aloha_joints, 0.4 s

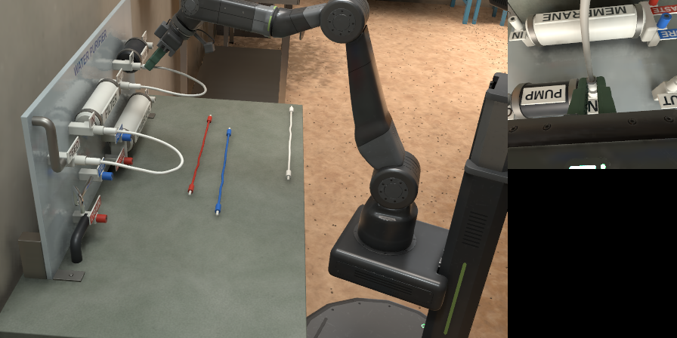R joints -10 31 54 10 57 -16, 733 84 265, 58 25 -78, -39 92 1, 12. Torso joints 292. Base. Camera -177 1373 890, 36 -78 -52, -90 -44 5
[-0.169, 0.537, 0.945, 0.182, 0.999, -0.282, 0.10, 0.292, 0.000, 0.000, 0.000]

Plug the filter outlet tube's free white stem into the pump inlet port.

[-0.172, 0.556, 0.938, 0.194, 0.939, -0.292, 0.00, 0.292, 0.000, 0.000, 0.000]
